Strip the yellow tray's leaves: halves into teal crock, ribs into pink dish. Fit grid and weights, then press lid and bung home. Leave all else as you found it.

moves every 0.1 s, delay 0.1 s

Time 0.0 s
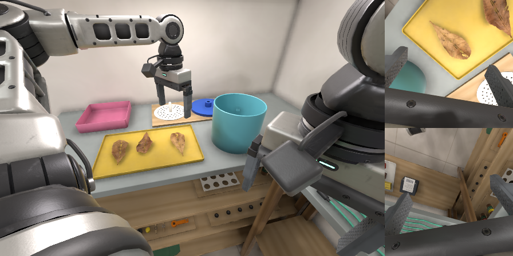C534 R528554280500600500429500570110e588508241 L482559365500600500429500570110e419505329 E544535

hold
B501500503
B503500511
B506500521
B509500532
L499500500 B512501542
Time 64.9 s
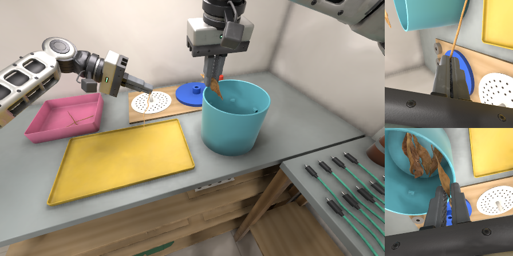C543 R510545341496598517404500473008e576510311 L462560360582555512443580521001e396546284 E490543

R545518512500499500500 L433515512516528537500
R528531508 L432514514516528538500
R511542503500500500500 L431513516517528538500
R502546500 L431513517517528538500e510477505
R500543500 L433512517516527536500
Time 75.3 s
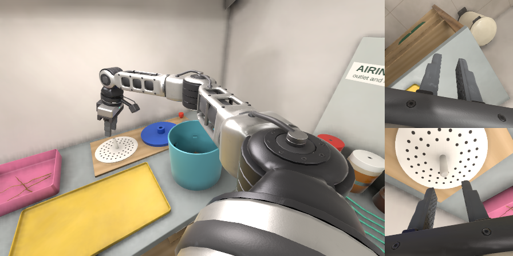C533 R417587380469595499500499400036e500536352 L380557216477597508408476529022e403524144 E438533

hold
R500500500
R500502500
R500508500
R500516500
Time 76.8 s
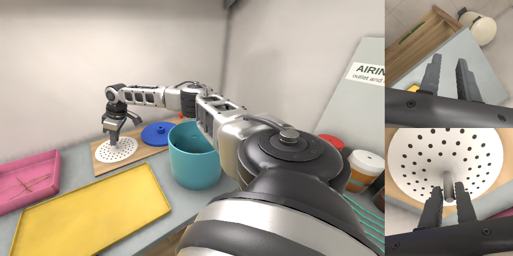C533 R417600381469595500500500400013e499542351 L380557216477597508408476529022e403524144 E438533

hold
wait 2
R500492500
R501482499
R508470497
R517462494e522482507
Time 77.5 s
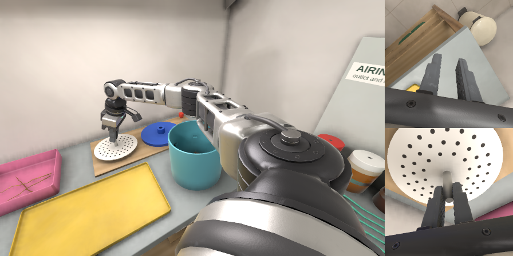C533 R417595380469595500500500400013e500540352 L380557216477597508408476529022e403524144 E438533

R529457491
R538455488
R542455487
R543455486
R545456485
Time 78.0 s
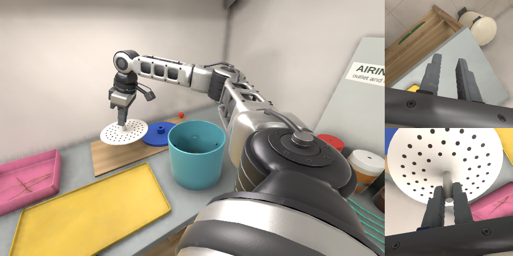C533 R435571375469595500500500400013e518532355 L380557216477597508408476529022e403524144 E438533

R546459485
R551470484
R557482482
R560492481
R561498480
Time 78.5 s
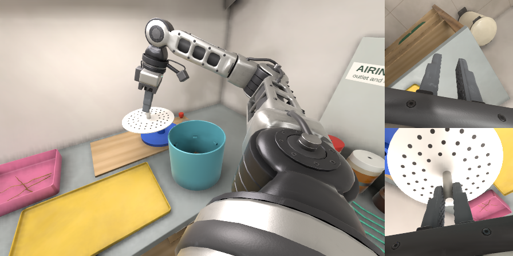C533 R463555365469595500500500400013e542530351 L380557216477597508408476529022e403524144 E438533

R561500480e555509472
R560500481e549513468 Le500501499
R552500483
R542502486
R527506492
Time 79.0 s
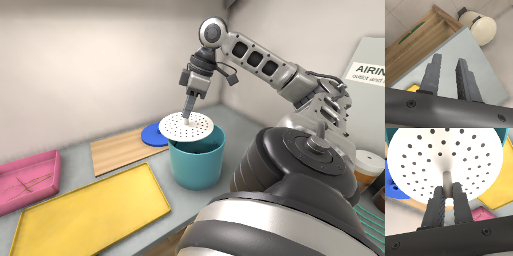C533 R493555355469595500500500400013e569536336 L380557216477597508408476529022e402525144 E438533

R513509496
R505507499
hold
R500500500
hold
R500501500
R500505500
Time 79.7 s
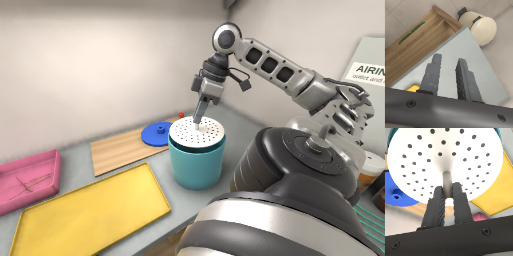C533 R499558353469595499500500400013e576537329 L380557216477597508408476529022e403525144 E438533

R500510500
R500511500
R500511500
R500514500
R500518500e504505495
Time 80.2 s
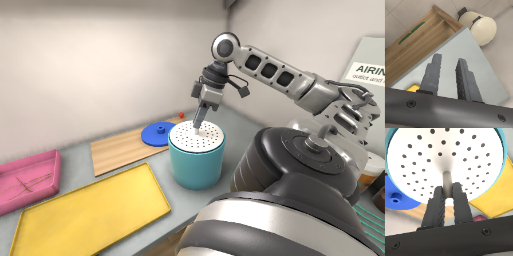C533 R499563353469595499500500400013e577538327 L380557216477597508408476529022e402525144 E438533

R500523500
R500526500
R501523500
R501517500
R500511500
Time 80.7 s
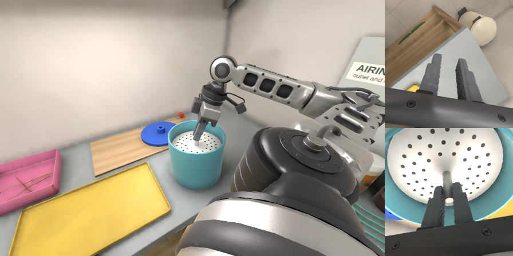C533 R499575353469595499500500400013e580538324 L380557216477597508408476529022e402525144 E438533

R500507500
hold
R500501500
hold
hold
R500501500500500500523
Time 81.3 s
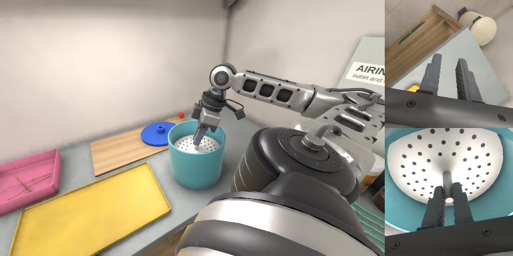C533 R499578353469595500500500400013e580538323 L380557216477597508408476529022e402525144 E438533

hold
hold
hold
R500495500
R500488500
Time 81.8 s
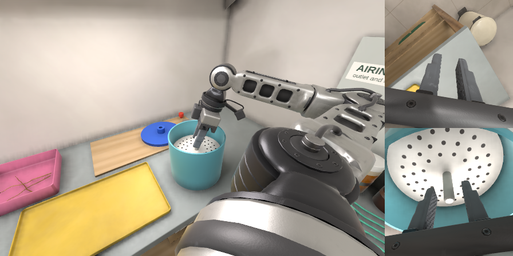C533 R499578353469595500500500400036e580538323 L380557216477597508408476529022e402525144 E438533

R499478500
R499467501e493500509
R500467514500503499532e488500515
R500476536500507498500
R499487553499510497500
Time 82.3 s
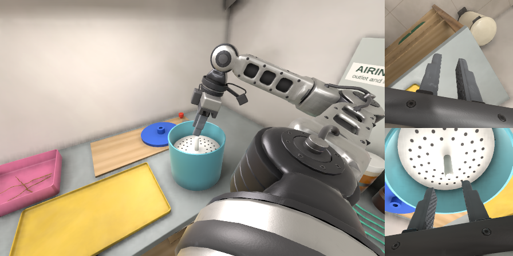C533 R499566356470595500499500400050e577538327 L380557216477597508408476529022e402525144 E438533

R500496560499511497500
R500501562500511497500
R500502563501512496500
R500507561501512496500
R501517558500511497500
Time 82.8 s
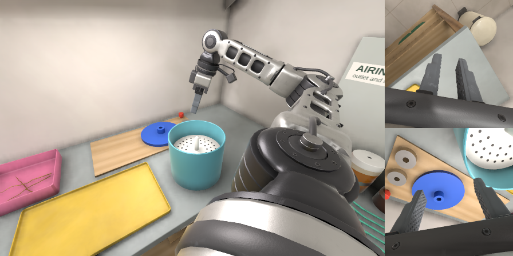C533 R499562387475597504479499402068e564533340 L380557216477597508408476529022e402525144 E438533

R501532547500509498500
R501547532501506498500
R501555520502504498500
R501556513501503499500
R501547509
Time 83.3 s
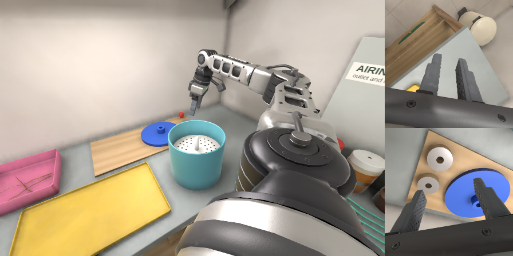C533 R500581408480598507465499406068e553533347 L380557216477597508408476529022e403525144 E438533

R501532506501501500500
R501518503
hold
hold
hold
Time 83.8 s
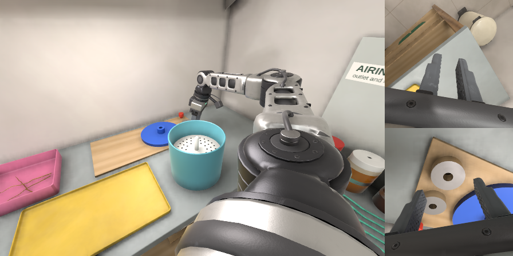C533 R500596411481598508463500407068e551534348 L380557216477597508408476529022e402525144 E438533

R500506500
R499513500
R499518500
R500520500
R501518500
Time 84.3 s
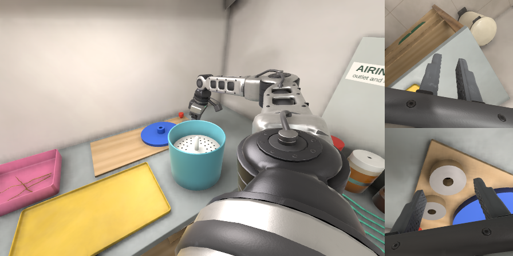C533 R500601411481598508463500407068e550534348 L380557216477597508408476529022e402525144 E438533

R501514500
R500507500
hold
hold
R500500500500500500460
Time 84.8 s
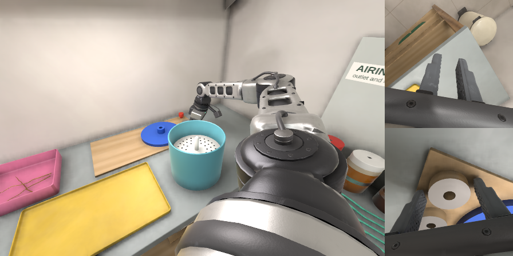C533 R500607411481598508463500407068e549535349 L380557216477597508408476529022e402525144 E438533

R500500500500500500460
R500500500500500500460
R500500500500500500490
R500500500500500500490
R500500500500500500490
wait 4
R500492500
R500482499
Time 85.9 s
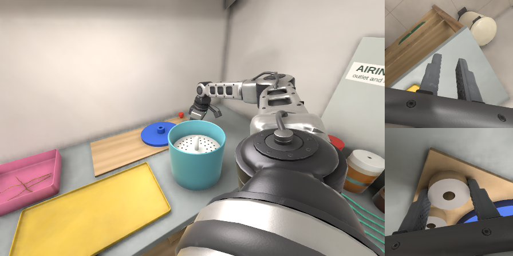C533 R500607411481598508463500407053e549535349 L380557216477597508408476529022e402525144 E438533

R499468494500499500500
R500458488500498500500
R500451480500496500500
R500448472500494500500
R500446468500494500500e518501490 Le499500500
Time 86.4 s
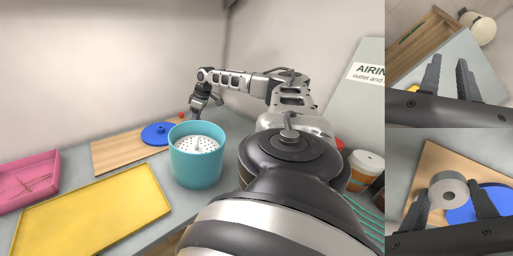C533 R500590406481598507466500406053e555533345 L380557216477597508408476529022e402525144 E438533

R500447466500494500500
R500453460499493501500
R500463452499493500500
R500479444500493500500
R500492439500493500500
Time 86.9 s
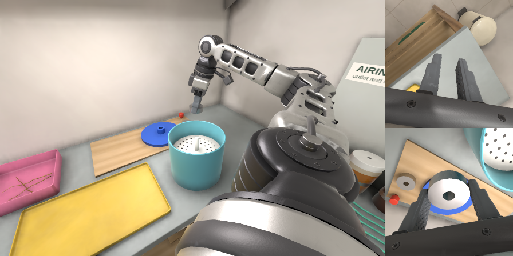C533 R500564386480598505478501403053e564533340 L380557216477597508408476529022e402525144 E438533

R500498439499494500500
R500501444498495500500
R500506458498496500500
R500510472499497500500e509506491
R499514485
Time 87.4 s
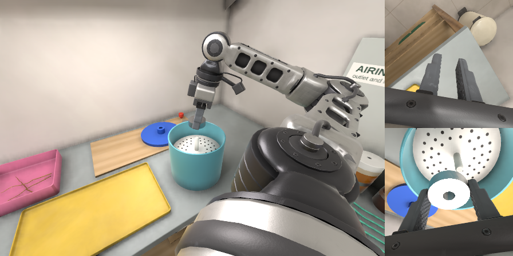C533 R500564357480598504487501401053e574535331 L380557216477597508408476529022e402525144 E438533

R499515495
R500509499
hold
hold
R500502501
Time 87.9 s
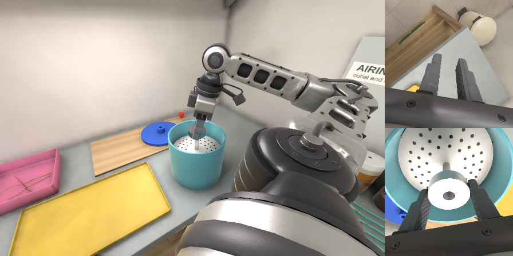C533 R499569353480598503488500401053e576535329 L380556216477597508408476529022e402525144 E438533

R500506501
R500506501
R500505500
R500504500
R500504500
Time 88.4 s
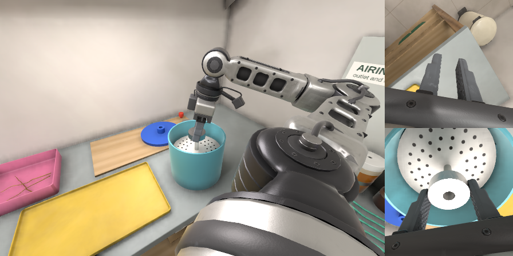C533 R499571353480598503488500401053e576535328 L380556216477597508408476529022e402525144 E438533

hold
hold
hold
R500506499
R500513499
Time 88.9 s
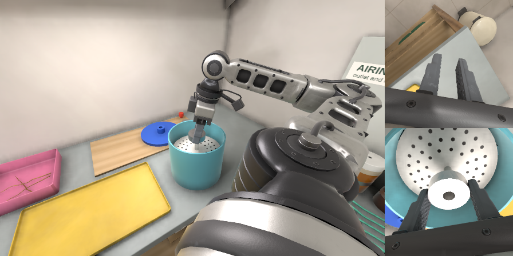C533 R499573353480598503488500401053e577535328 L380556216477597508408476529022e402525144 E438533

R500519500
R500521500
R500517500
R500511499
R500506499
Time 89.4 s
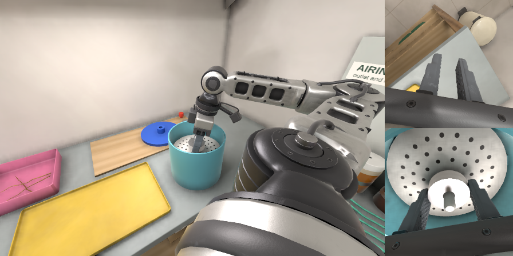C533 R499582353480598503489500401053e578534326 L380556216477597508408476529022e402525144 E438533

R500503500
R500501500
Re501505499
hold
hold
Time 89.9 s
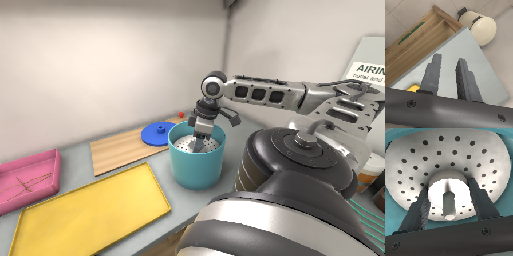C533 R499585353479598503488500401053e578535326 L380557216477597508408476529022e402525144 E438533

R500501500500500500515
hold
hold
hold
R500498500
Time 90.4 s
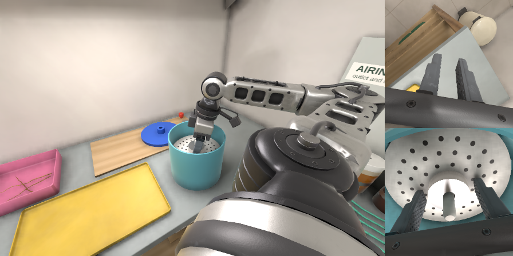C533 R499585353479598503488500401068e578536326 L380557216477597508408476529022e402525144 E438533

R500492500
R500483501
R500472501
R500463502
R499458512500501500500
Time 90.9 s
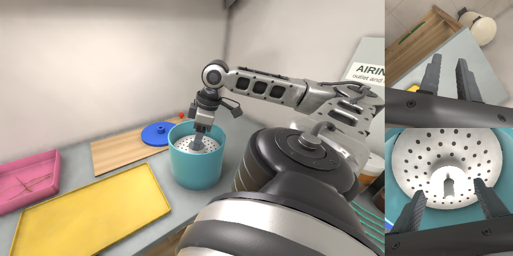C533 R499576353479598503488500401068e577536327 L380557216477597508408476529022e402525144 E438533

R496460526500502500500
R493476543500503500500
R492493556500504500500
R491501561500505500500
R491503562500506500500
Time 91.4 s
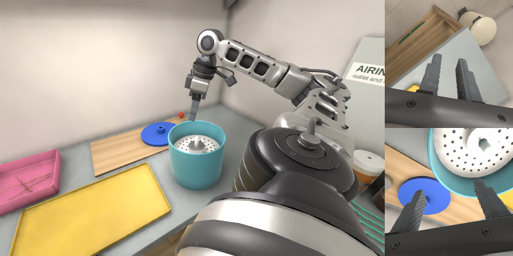C533 R497562374479598503483500401068e568533337 L380557216477597508408476529022e402525144 E438533

R491505563501506499500
R492509562501505499500
R492520557501505500500
R493533551501505500500
R495544544502504500500
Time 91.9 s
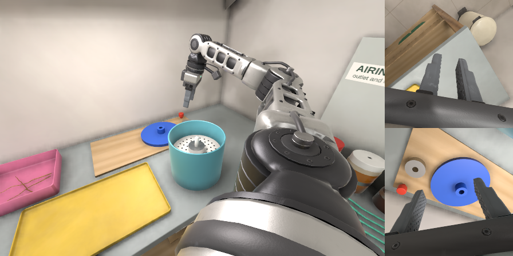C533 R492568406479598504474499404068e550532348 L380557216477597508408476529022e402525144 E438533

R496549538502503499500
R497549534501503499500e466507509
R497545531e460507507
R498534524502502500500e464508506
R499523516e472510502
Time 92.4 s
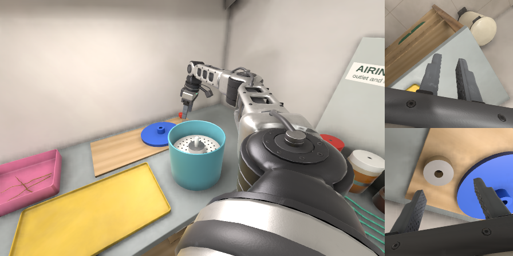C533 R490592424480598505469499405068e530535354 L380557216477597508408476529022e402525144 E438533

R501512508
hold
hold
R500500501
hold
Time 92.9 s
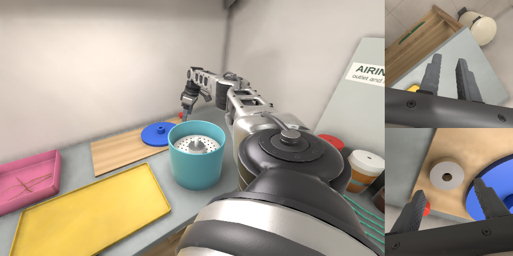C533 R490597427480598507468500405068e523538355 L380557216477597508408476529022e402525144 E438533

hold
R500506500
R500513500
R500518500
R501520500
